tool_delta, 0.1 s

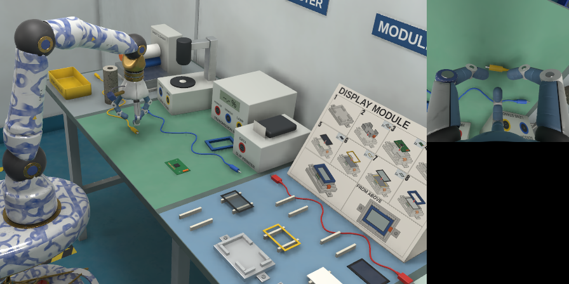R -209 802 1432, -3 100 2, -34 -3 94, 36, tips 0 -26 133, 23 13 133, -22 13 133. Base. Camera 847, 3 52 85, 100 -6 0

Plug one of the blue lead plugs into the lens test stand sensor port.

R491511493492505514496t500502500i498499500m502499500
